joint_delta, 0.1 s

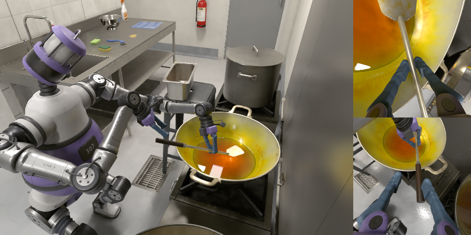R joints 78 -4 -63 95 -134 96 50, 486 132 532, 52 33 -79, 54 -84 0, 48. L joints 56 29 -33 65 63 -77 -109, 688 258 364, 39 -41 -83, 71 -44 55, 12. Torso joints 68. Camera 847 -606 1172, -31 76 -57, 93 37 -1

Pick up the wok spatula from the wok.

R500500500501500500500500 L535508475529486451479488
